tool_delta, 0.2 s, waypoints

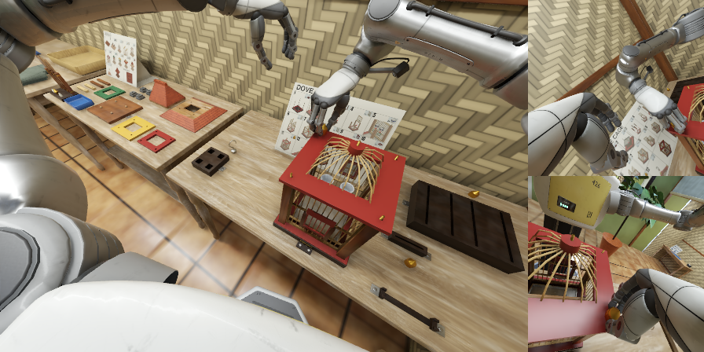R 173 306 435, 0 100 -1, -90 0 -43, 16, tips 16 32 134, 25 65 135, 7 64 135, -11 47 60. L 38 152 518, 32 94 13, -87 34 -35, 42, tips 14 -22 134, 25 -80 135, 7 -80 135, -11 -80 131. Base. Camera 583, 0 77 64, 100 0 0

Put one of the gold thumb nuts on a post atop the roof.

R501499501500499550485t499526491i498486495m499490496r500499500 L501499500500500500501t500500500r500499500 B500500500
